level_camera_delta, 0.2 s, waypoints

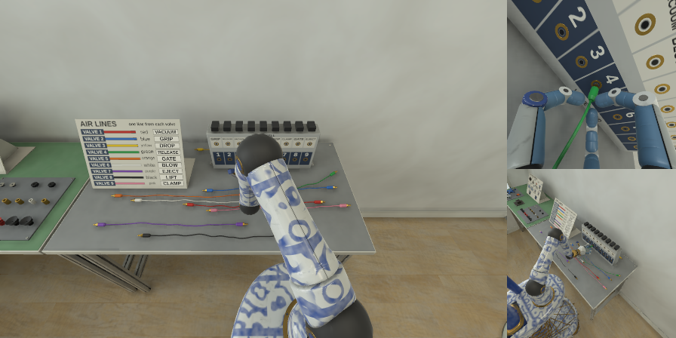R -9 680 630, 2 27 96, 88 -46 12, 18, tips 0 -19 133, 13 7 131, -15 9 133. Base. Head 0 48. Camera 1595, 0 74 67, 100 0 0

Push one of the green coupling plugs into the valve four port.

R499501497507498499502t500500500i502501501m499500500 B500500500 E500500
